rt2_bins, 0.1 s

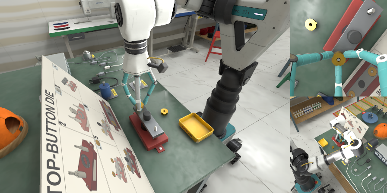R 539 -28 82, 0 0 -100, 100 -2 0, 24, tips 0 -18 198, 16 9 199, -16 9 199. Base. Camera 712 308 444, -38 -65 -65, -85 52 -2

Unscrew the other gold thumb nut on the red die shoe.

0 128 128 128 128 128 174 243 128 128 128 127 127 128 129 127 127 128 128 128
